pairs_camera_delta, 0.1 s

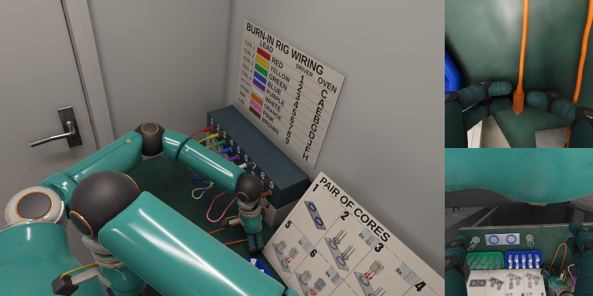R -138 239 503, -5 76 65, -52 -57 63, 126, tips 0 -75 146, 12 74 147, -12 74 147. L 87 280 981, 8 76 65, -23 -62 75, 17, tips 0 18 130, 12 -16 130, -12 -16 131. Base. Camera 840, 6 -76 -64

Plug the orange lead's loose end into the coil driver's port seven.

R: position x=+0 y=+0 z=+0 | L: position x=+0 y=+2 z=+2 rotation rx=+0.0 ry=-0.1 rz=+0.1 grip=-9 thumb thumb_x=+0 thumb_y=-5 thumb_z=+0 index index_x=+0 index_y=+4 index_z=+1 middle middle_x=+0 middle_y=+5 middle_z=+0 | base forward=+0 left=+0 turn_left=+0.0
